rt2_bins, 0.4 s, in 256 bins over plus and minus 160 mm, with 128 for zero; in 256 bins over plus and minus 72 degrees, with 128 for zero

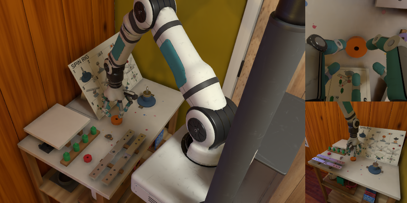R 575 -146 74, -1 -1 -100, 65 76 -1, 68, tips 0 -42 146, 40 -13 146, 25 34 146, -25 34 147, -40 -13 146. Base. Camera -114 534 952, 44 -62 -65, -78 -62 7

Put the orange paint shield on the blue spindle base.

0 128 129 122 128 128 128 145 128 128 128 128 128 128 128 128 128 128 128 128 128 128 128 128 128 128
